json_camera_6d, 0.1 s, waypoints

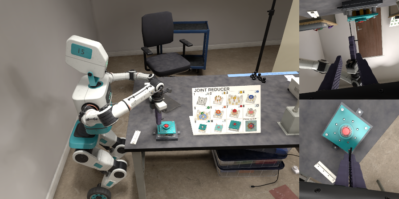R 54 136 1281, 6 82 58, 44 49 -75, 3. L 31 -14 1457, 3 58 -82, 100 -6 -1, 36. Base. Camera 990, -6 -82 -57
{"right": {"position": [0.054, 0.136, 1.281], "rotation": [0.895, -0.300, 0.331, 0.442, 0.495, -0.748], "gripper": 0.003}, "left": {"position": [0.031, -0.014, 1.457], "rotation": [0.059, 0.813, 0.579, 0.998, -0.063, -0.013], "gripper": 0.036}, "base": [0.000, 0.000, 0.000]}

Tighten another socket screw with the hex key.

{"right": {"position": [0.055, 0.137, 1.282], "rotation": [0.880, 0.230, -0.416, -0.472, 0.533, -0.703], "gripper": 0.000}, "left": {"position": [0.031, -0.014, 1.456], "rotation": [0.060, 0.811, 0.581, 0.998, -0.061, -0.018], "gripper": 0.036}, "base": [0.000, 0.000, 0.000]}
